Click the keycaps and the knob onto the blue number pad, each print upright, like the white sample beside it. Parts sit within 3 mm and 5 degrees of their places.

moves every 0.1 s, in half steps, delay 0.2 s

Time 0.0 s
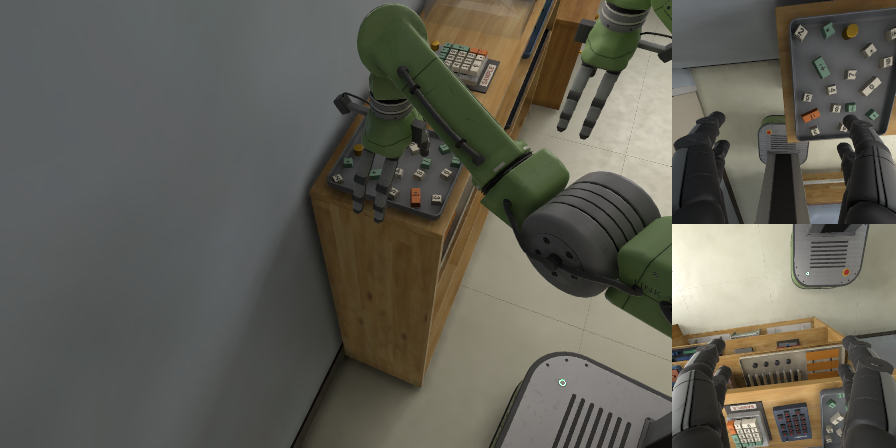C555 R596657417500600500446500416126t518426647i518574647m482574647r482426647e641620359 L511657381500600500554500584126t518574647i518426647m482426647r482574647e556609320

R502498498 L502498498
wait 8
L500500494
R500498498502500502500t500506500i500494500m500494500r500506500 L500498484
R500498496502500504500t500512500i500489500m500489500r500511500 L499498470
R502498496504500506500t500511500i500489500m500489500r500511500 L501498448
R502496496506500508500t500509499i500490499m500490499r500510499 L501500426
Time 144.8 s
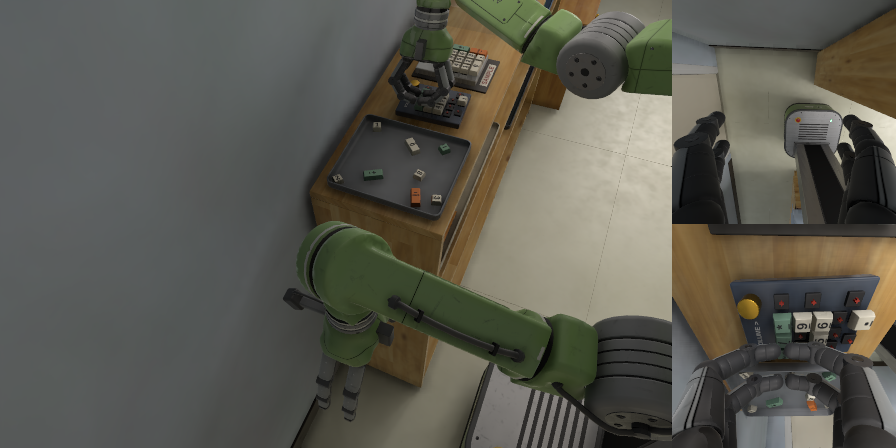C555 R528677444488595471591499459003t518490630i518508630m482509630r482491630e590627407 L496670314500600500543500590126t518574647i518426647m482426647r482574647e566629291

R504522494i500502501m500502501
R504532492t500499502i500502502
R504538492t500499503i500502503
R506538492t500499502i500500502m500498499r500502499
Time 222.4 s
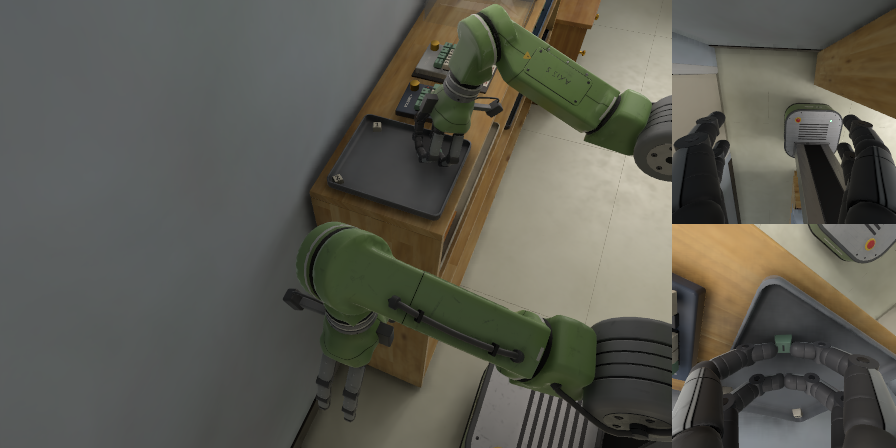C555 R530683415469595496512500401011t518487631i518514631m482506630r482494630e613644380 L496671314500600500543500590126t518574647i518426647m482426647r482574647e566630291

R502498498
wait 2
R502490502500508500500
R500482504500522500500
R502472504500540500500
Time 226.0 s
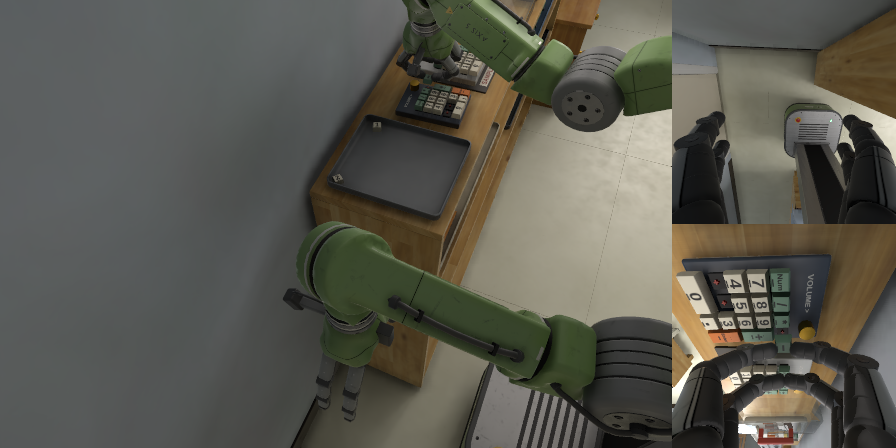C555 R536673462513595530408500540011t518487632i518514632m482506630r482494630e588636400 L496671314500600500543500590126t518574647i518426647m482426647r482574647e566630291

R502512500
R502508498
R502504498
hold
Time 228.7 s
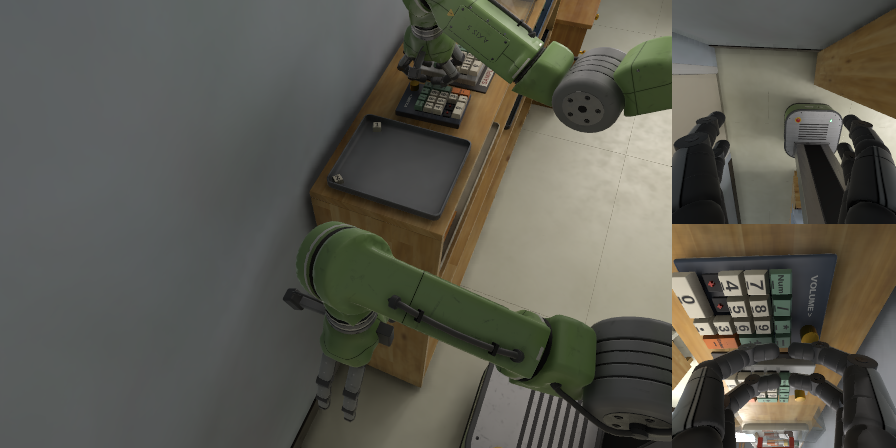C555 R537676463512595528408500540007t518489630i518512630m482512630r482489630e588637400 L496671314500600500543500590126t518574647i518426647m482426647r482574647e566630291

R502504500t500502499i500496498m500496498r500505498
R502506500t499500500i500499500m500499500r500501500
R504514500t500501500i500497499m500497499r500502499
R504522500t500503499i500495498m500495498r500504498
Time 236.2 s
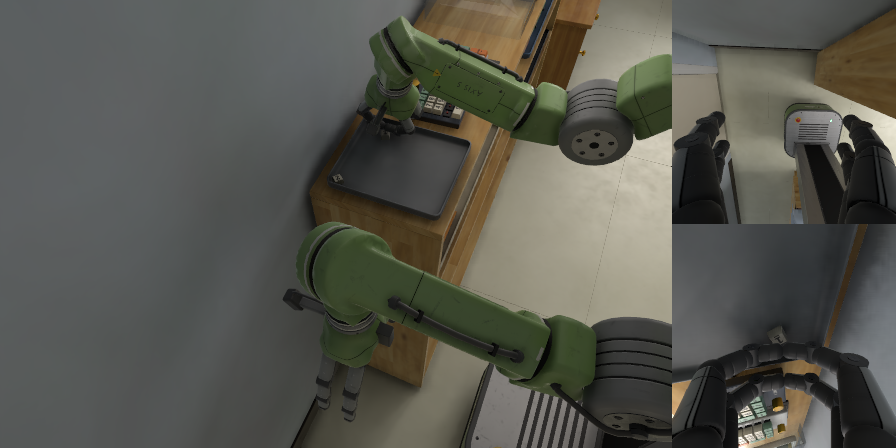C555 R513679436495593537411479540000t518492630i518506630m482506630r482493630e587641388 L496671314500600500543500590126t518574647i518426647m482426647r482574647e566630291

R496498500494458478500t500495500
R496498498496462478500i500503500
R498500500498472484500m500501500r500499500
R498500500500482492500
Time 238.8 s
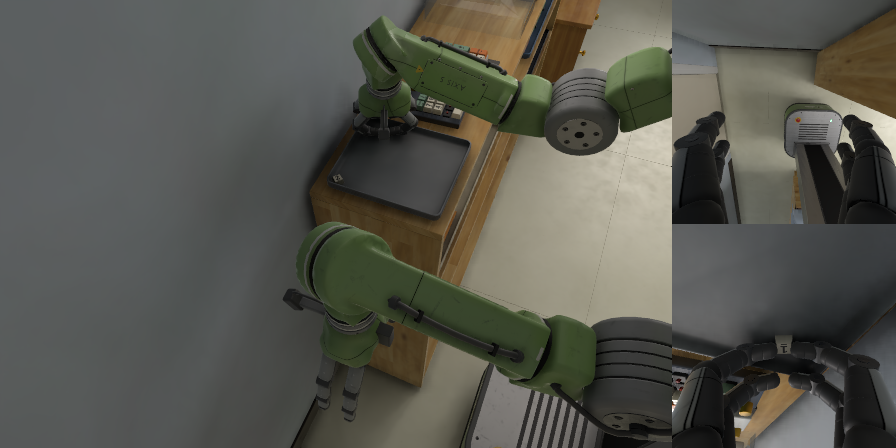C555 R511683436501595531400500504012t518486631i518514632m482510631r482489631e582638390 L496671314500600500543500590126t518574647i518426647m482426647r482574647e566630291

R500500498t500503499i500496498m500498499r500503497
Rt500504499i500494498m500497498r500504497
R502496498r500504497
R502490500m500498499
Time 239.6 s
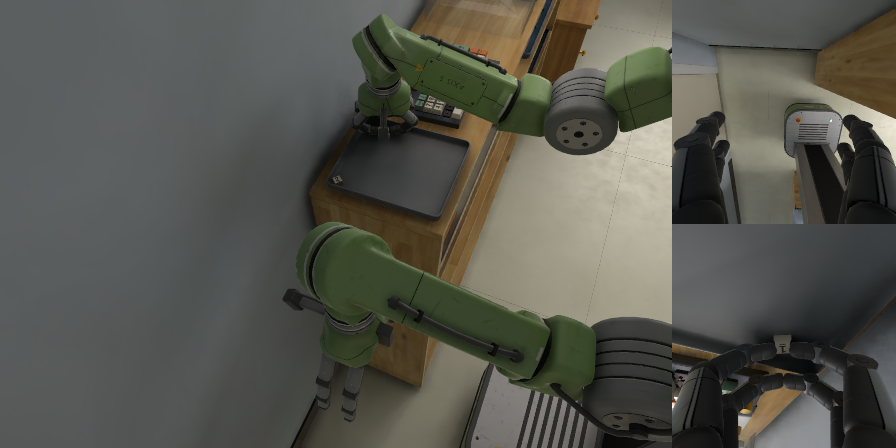C555 R511682436501595531400500504012t518486631i518513631m482506630r482493631e581638390 L496671314500600500543500590126t518574647i518426647m482426647r482574647e566630291

R500490500500490500500
R498482500500480500500
R498470498502464500500
R498464498502452500500
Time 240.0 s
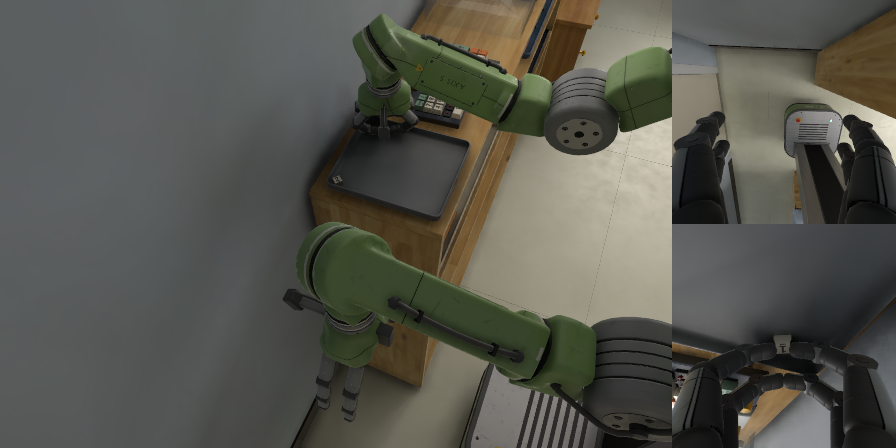C555 R511681436500595531400500499012t518486631i518513632m482506630r482493631e582638390 L496671314500600500543500590126t518574647i518426647m482426647r482574647e566630291

R508468500500444502500
R522478506500440500500
R546490511500440500500
R564496515502440500500
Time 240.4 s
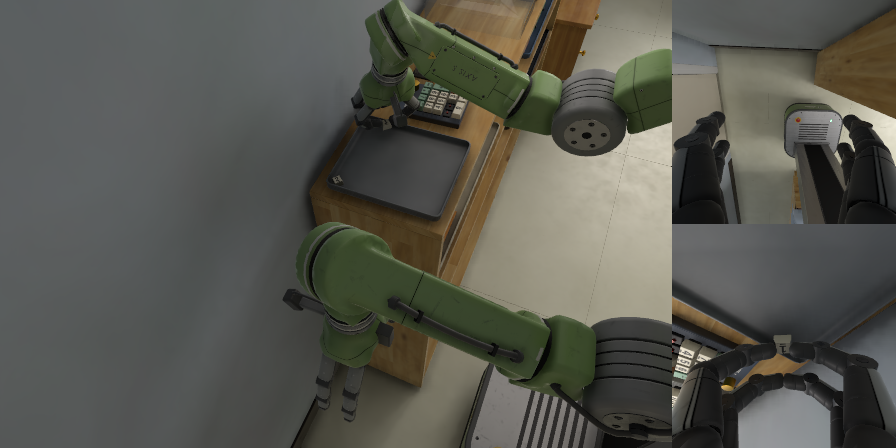C555 R511675436488595529406500465012t518486631i518513632m482506630r482493631e588639390 L496671314500600500543500590126t518574647i518426647m482426647r482574647e566630291

R578500516502440500500
R582498516500440500500i500494497
R576498515500444500500
R566500513500452500500
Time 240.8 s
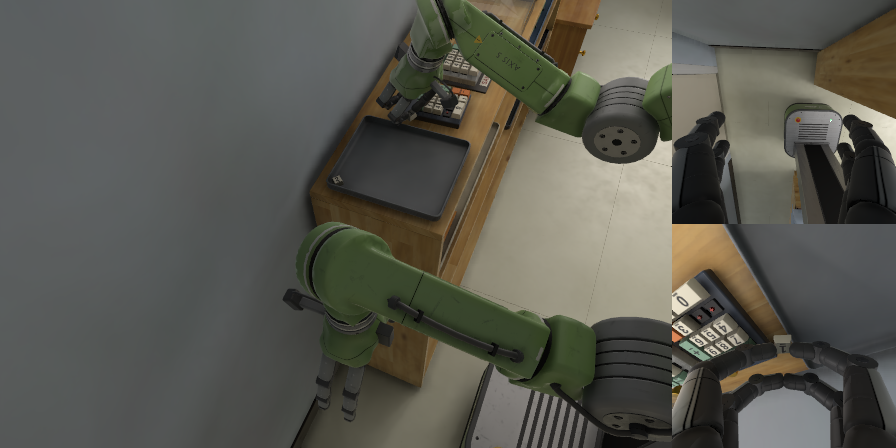C555 R524674439477595522431500428012t518486631i518513632m482506630r482493631e602643387 L496671314500600500543500590126t518574647i518426647m482426647r482574647e566630291

R548500509500464500500
R530498505502478500500
R514498502502490498500
hold
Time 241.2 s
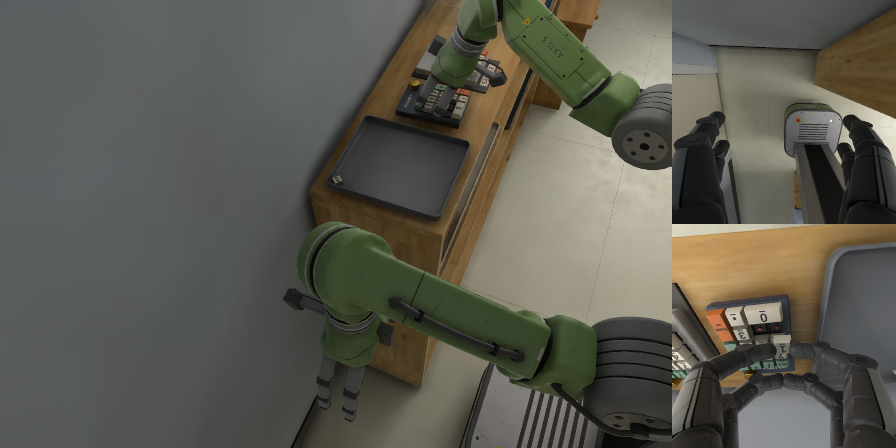C555 R535674441470594514455499411012t518486631i518513631m482506630r482493631e608644386 L496670314500600500543500590126t518574647i518426647m482426647r482574647e566630291

hold
R502500498
hold
hold
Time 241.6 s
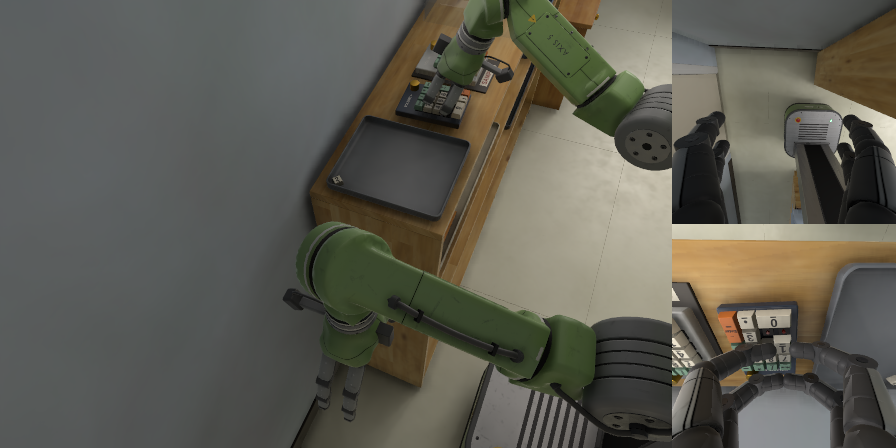C555 R537674441471595514459500409012t518486631i518513631m482506630r482493631e609644385 L496671314500600500543500590126t518574647i518426647m482426647r482574647e566630291

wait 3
R500506498496498500500
R500514498
R500516500496498502500
R502514498
R502508500500500500500
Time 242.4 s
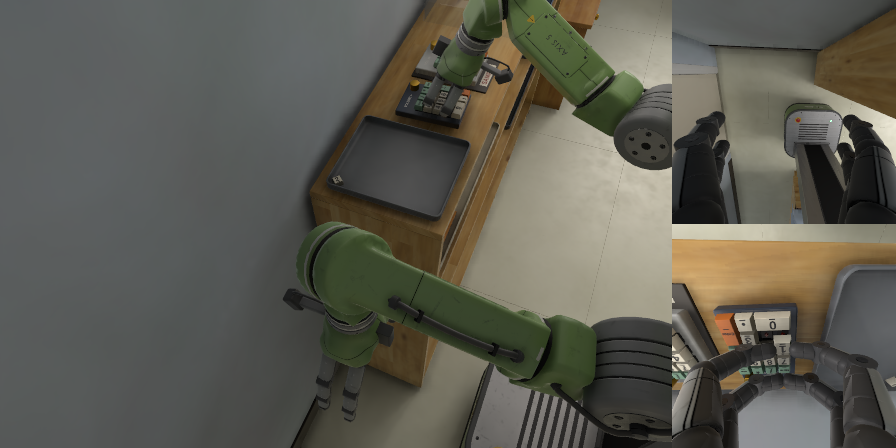C555 R537676441470595511460499409012t518486631i518513631m482506630r482493631e609644386 L496671314500600500543500590126t518574647i518426647m482426647r482574647e566630291

R502504498
hold
hold
hold
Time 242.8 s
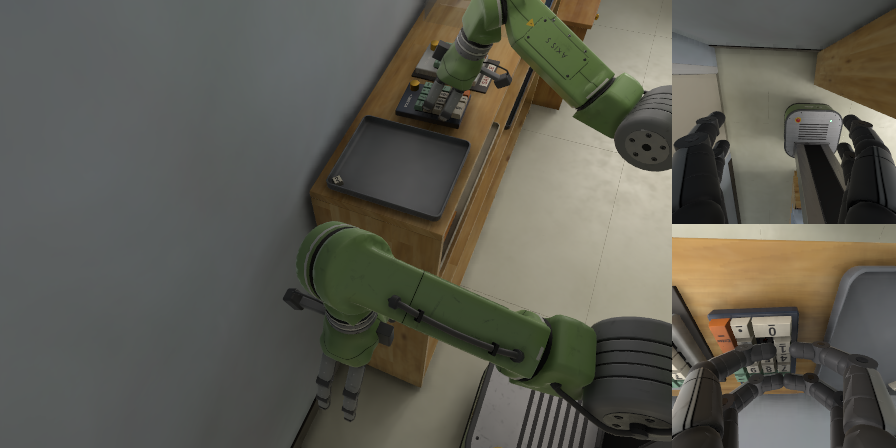C555 R537678441470595511460498408012t518486631i518513631m482506630r482493631e610644385 L496671314500600500543500590126t518574647i518426647m482426647r482574647e566630291

Rt500502499i500497498m500499499r500501499
R500498500500500502500t500499500i500499500m500499500r500501500
Ri500501500m500501500r500499500
R502500500500500500500t500498500i500502500m500502500r500498500
Rt500498500i500503500m500503500r500497500
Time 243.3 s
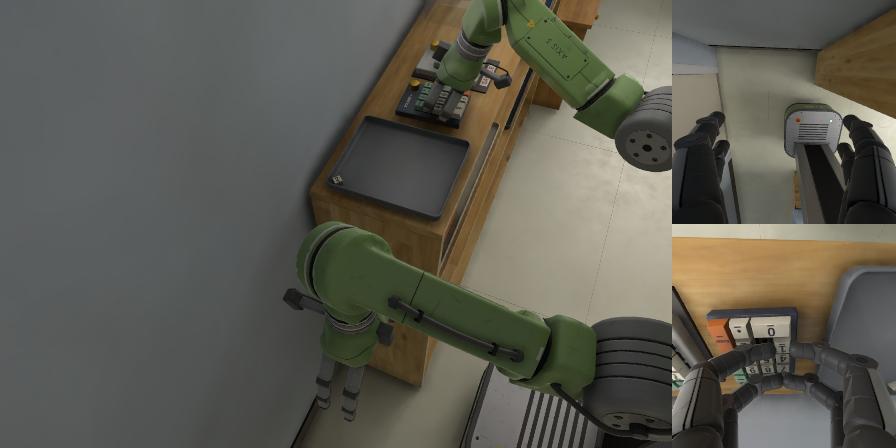C555 R537678441469595511460497408012t518485631i518513632m482506630r482492631e610644385 L496671314500600500543500590126t518574647i518426647m482426647r482574647e566630291

R502498500t500497500i500504500m500505500r500495500
R502492498502500498500t500499500i500502500m500508501r500493500
R500486498t500501499i500500499
R500488498502500498500
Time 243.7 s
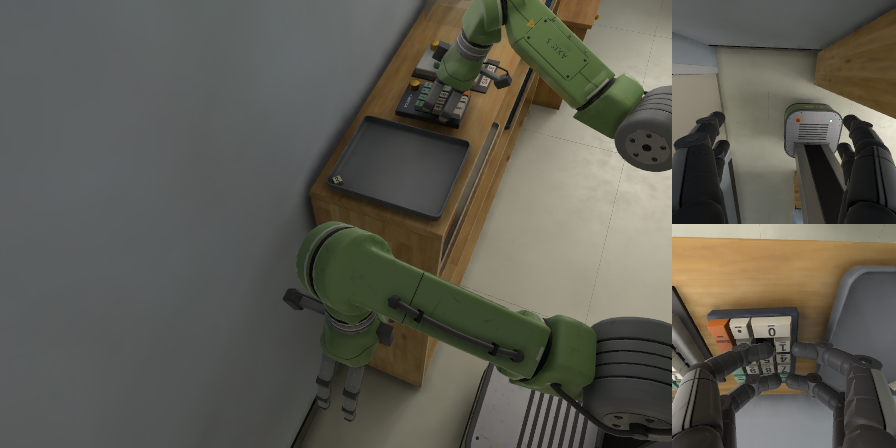C555 R537678441470595511460498408018t518482631i518517632m482510630r482488631e610644385 L496671314500600500543500590126t518574647i518426647m482426647r482574647e566630291

Rm500502500r500499500
R502498498t500501500
hold
hold
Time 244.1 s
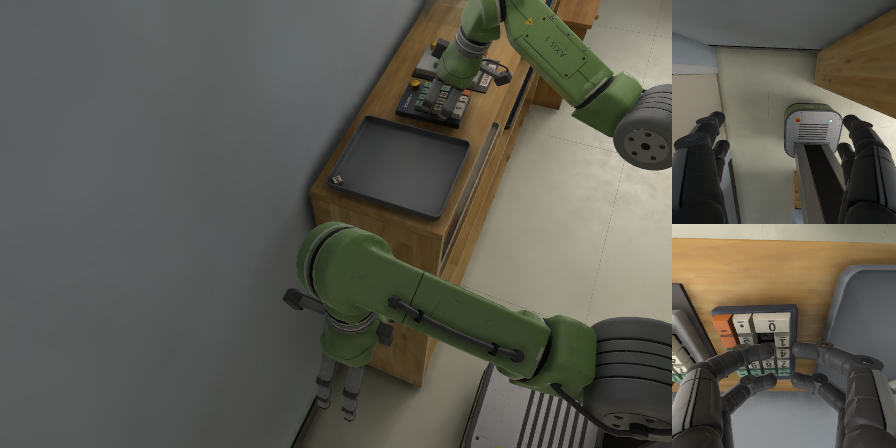C555 R537676441471595512460499408016t518484630i518516631m482515631r482484631e609644386 L496671314500600500543500590126t518574647i518426647m482426647r482574647e566630291

R502500500t500503500i500497500m500497500r500503500
R502502500t500505500i500495500m500495500r500505500
R500502500i500495500m500495500r500505500
R500500500t500500499i500499499m500499499r500502499
R500500500t500502499i500496498m500496498r500505498
R502500500502500500500t500499500i500499500m500499500r500501500
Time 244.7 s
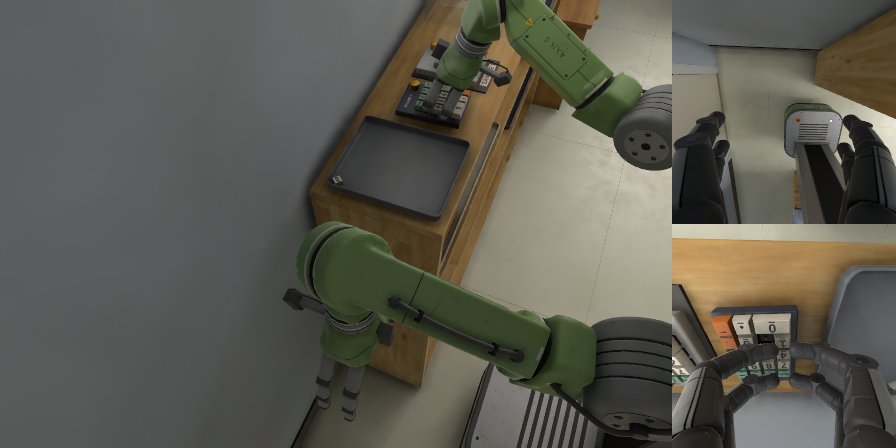C555 R537676441471595512460499408008t518488630i518512631m482512631r482488631e609644386 L496671314500600500543500590126t518574647i518426647m482426647r482574647e566630291

R502504500t500501500i500497499m500496499r500503499
R502508500t500501501i500500501m500500501r500499501
R502514498t500501500i500499499m500499499r500502499
R502522498t500502500i500496499m500496498r500505498
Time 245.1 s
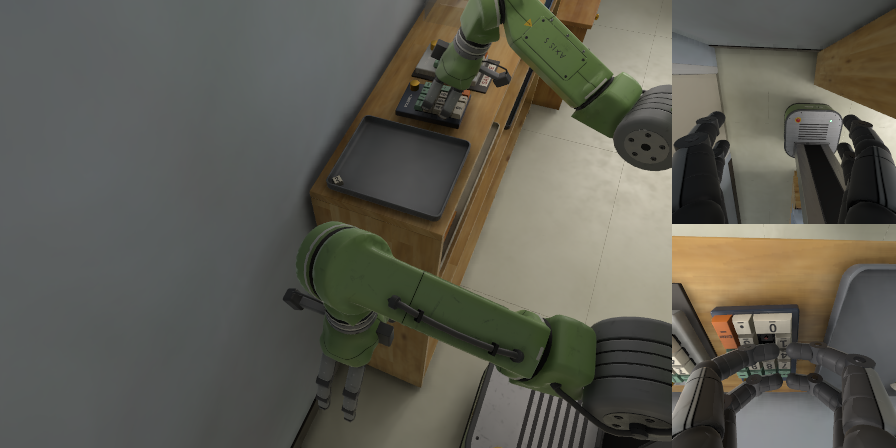C555 R537677441471595513460500408005t518489629i518510629m482509630r482491630e609644386 L496671314500600500543500590126t518574647i518426647m482426647r482574647e566630291

R502532498t500503499i500494498m500493496r500508496
R502538498
R504538498t500501502r500504497
R504534498
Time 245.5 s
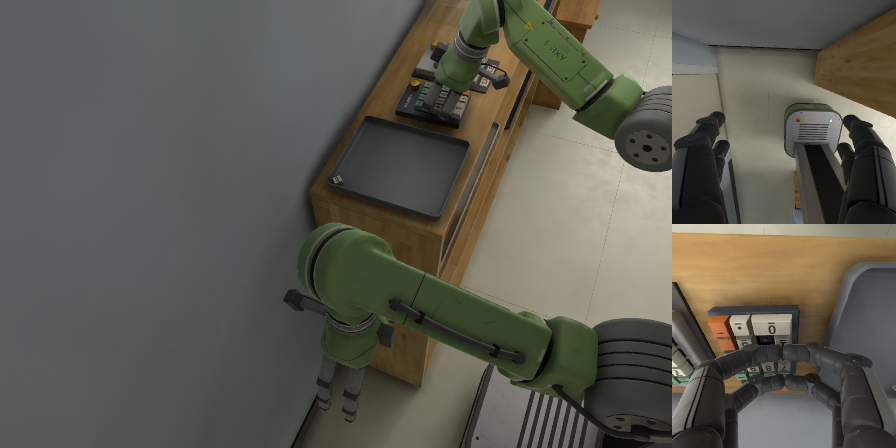C555 R536678441471595514460501408000t518493626i518506625m482506629r482494629e609644386 L496670313500600500543500590126t518574647i518426647m482426647r482574647e566630291

R506524500
R506512500
R506500500
R506488500
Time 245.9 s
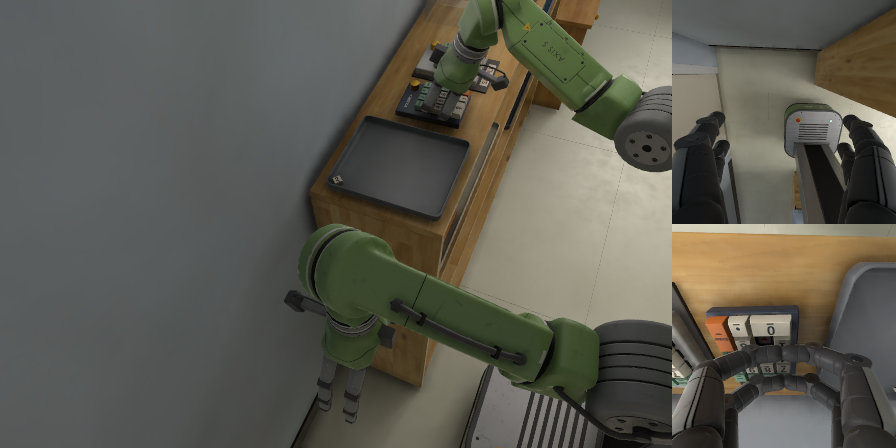C555 R536678441472595513460501408000t518493625i518506625m482506628r482494628e609644386 L496671313500600500543500590126t518574647i518426647m482426647r482574647e566630291

R504484500i500498501m500497499r500503499
R504484498500500502500t500497502i500504503m500504502r500496502
hold
R502496498t500498502
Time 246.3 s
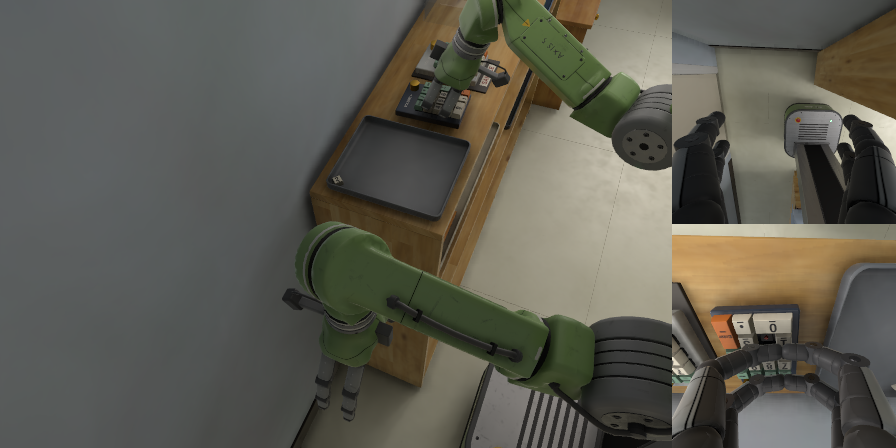C555 R536677441472595512460500408000t518493628i518506628m482506628r482494628e609644386 L495671314500600500543500590126t518574647i518426647m482426647r482574647e566630291

Ri500502501
hold
R500500498t500497500i500503500m500503500r500497500
R490498492498504502500t500494500i500507500m500506500r500494500
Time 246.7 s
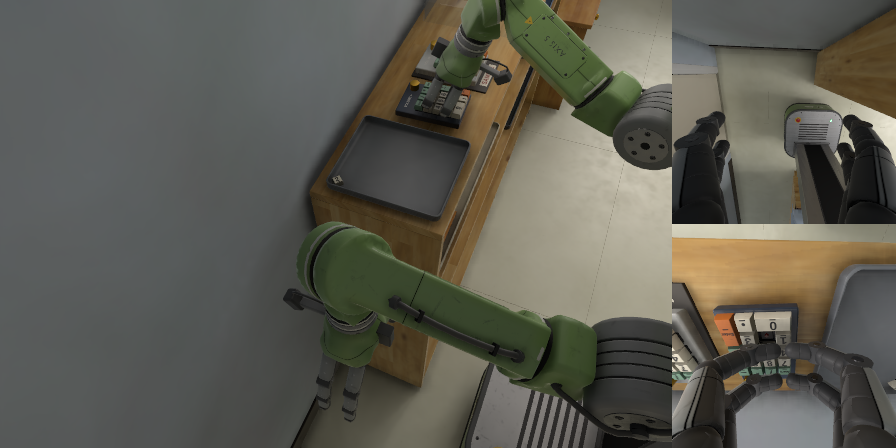C555 R537676441472595512460500408003t518490631i518509630m482510630r482490630e609644386 L496670314500600500543500590126t518574647i518426647m482426647r482574647e566630291

R476498484496510506500i500506500
R455498473496518514500
R439496461494524518500
R429496453492528522500
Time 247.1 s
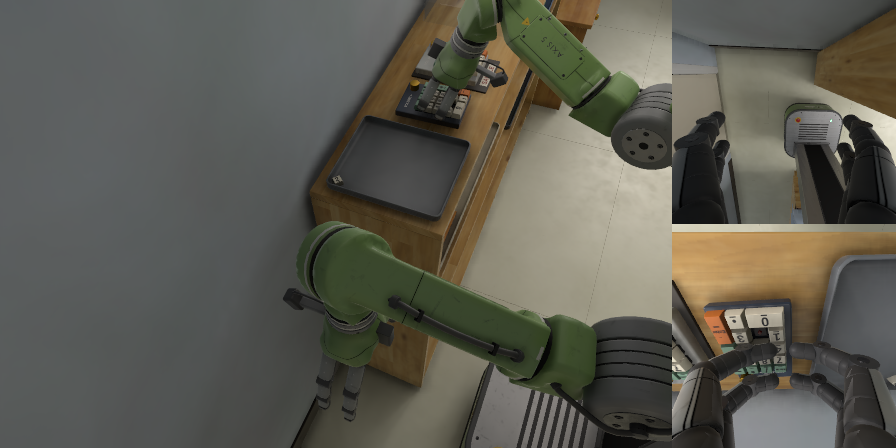C555 R533676439469594512455497411015t518484631i518515631m482515630r482485630e608644386 L496670314500600500543500590126t518574647i518426647m482426647r482574647e566630291

R423496449492532524500
R423498449494532524500
R425496449496532524500
R425498447496532524500
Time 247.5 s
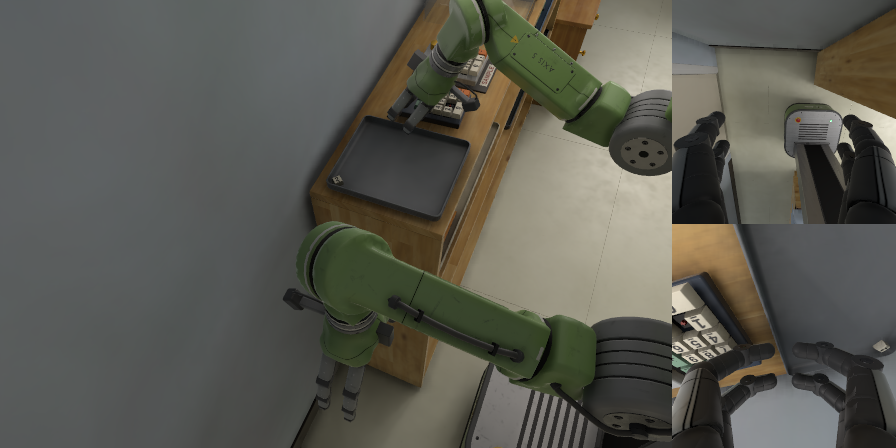C555 R517675430459590516438485423016t518484631i518516631m482516630r482484630e606646384 L496671314500600500543500590126t518574647i518426647m482426647r482574647e566630291

R425498447498534526500
R425498447500534526500
R427500447500532524500
R433508451500532522500
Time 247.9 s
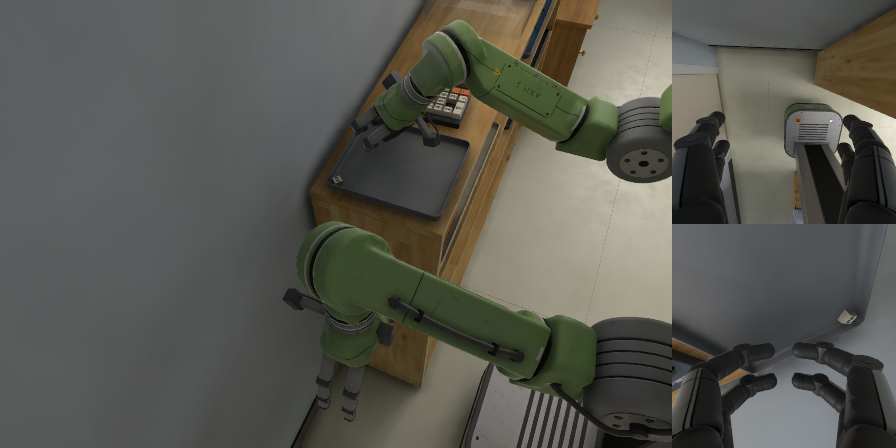C555 R503675420450583524426474437016t518484631i518516631m482516630r482484630e603647382 L496671314500600500543500590126t518574647i518426647m482426647r482574647e566630291

R441518457502528520500
R459518469502520514500
R476512480502512510500
R492506492
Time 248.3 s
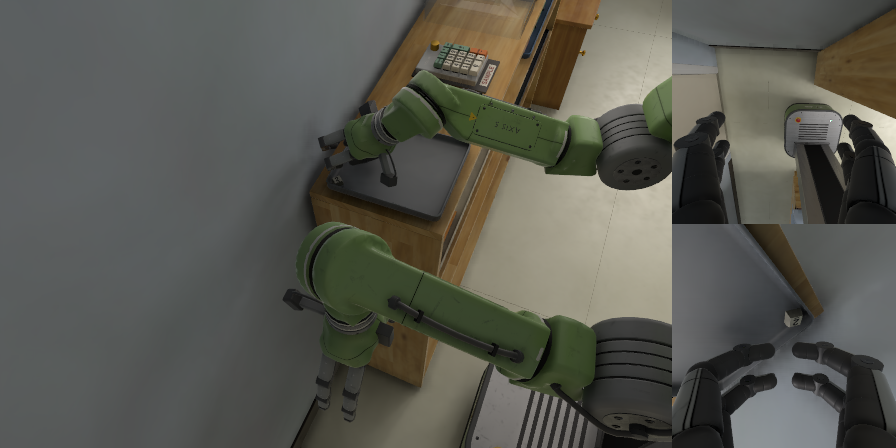C555 R488676411445575537419463455016t518484631i518516631m482516630r482484630e597646379 L496671314500600500543500590126t518574647i518426647m482426647r482574647e566630291

R498502496
hold
hold
hold
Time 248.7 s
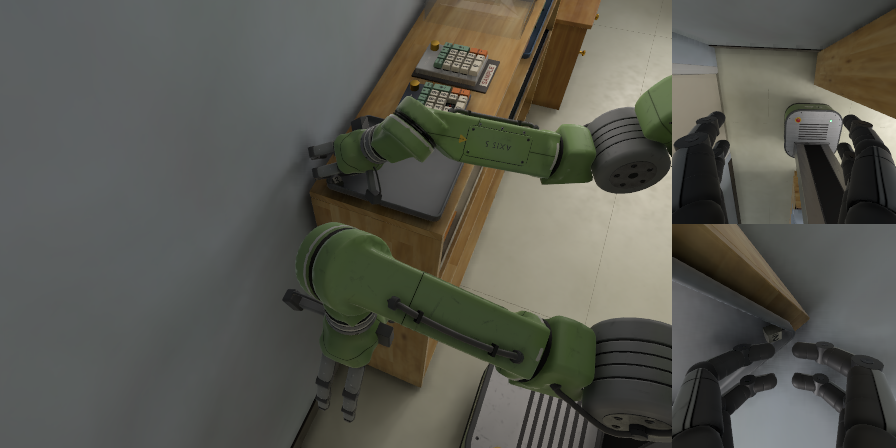C555 R484678408444572541418460459016t518484631i518516631m482516630r482484630e595646378 L496671314500600500543500590126t518574647i518426647m482426647r482574647e566630291

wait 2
R504500500t500506500i500495500m500495500r500505500
hold
R504500498500502502500t500505500i500495500
R502500498t500504500i500495500m500495500r500505500
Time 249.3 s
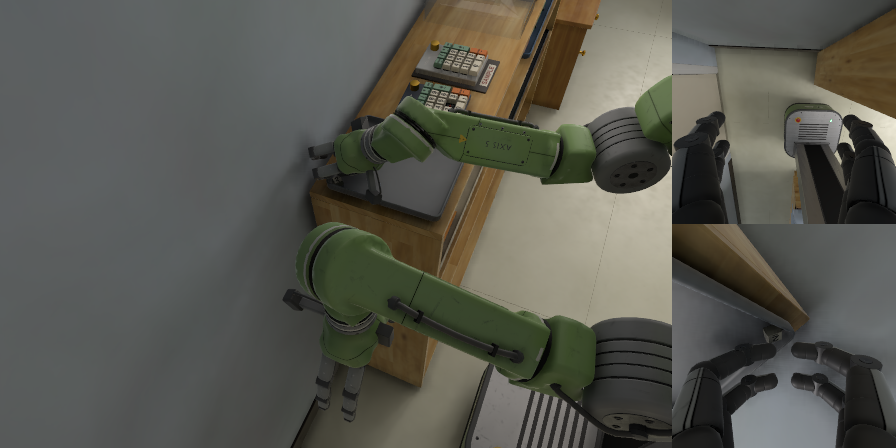C555 R484678408444572541418460459008t518488631i518513631m482513630r482487630e596646378 L496671314500600500543500590126t518574647i518426647m482426647r482574647e566630291

R502502498i500495500m500495500r500505500
Rt500504500i500495500r500505500
R502502500t500504500i500495500m500495500r500505500
R502506500t500501499i500498499m500498499r500502499
